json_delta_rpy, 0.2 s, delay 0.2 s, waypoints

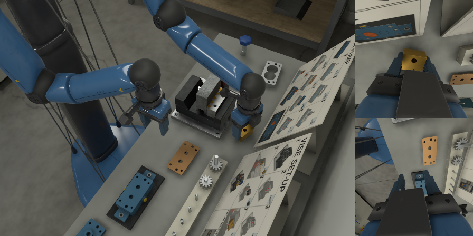R 413 -33 170, 0 0 -100, 99 15 0, 52. L 587 191 35, 0 0 -100, -21 -98 0, 56. Base. Camera 838 -377 973, -40 41 -82, 77 63 -6

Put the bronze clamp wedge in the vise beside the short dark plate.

{"right": {"position": {"x": -1.1, "y": -0.3, "z": 0.5}, "rotation": {"roll": 0.4, "pitch": -0.1, "yaw": 0.0}}, "left": {"position": {"x": -0.4, "y": -0.2, "z": 32.7}, "rotation": {"roll": -0.2, "pitch": 0.1, "yaw": 0.0}, "grip": 0.49}, "base": {"forward": -0.4, "left": -0.6, "turn_left": 0.0}}
